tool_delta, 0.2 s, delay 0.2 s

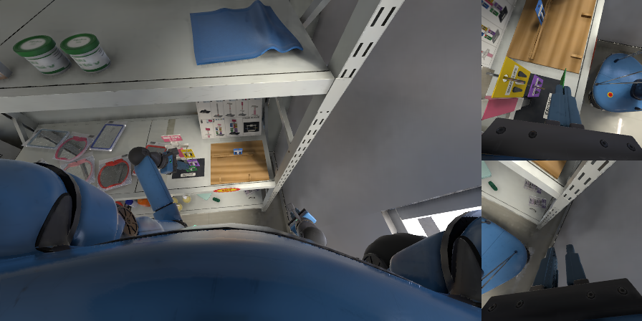R 251 761 141, 9 85 51, 69 -43 59, 18. L -278 720 360, 48 85 23, 18 16 -97, 1. Base. Camera 1709, 0 88 48, 100 0 0

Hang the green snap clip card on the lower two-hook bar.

R500500500 L396501495489504499499 B500500500
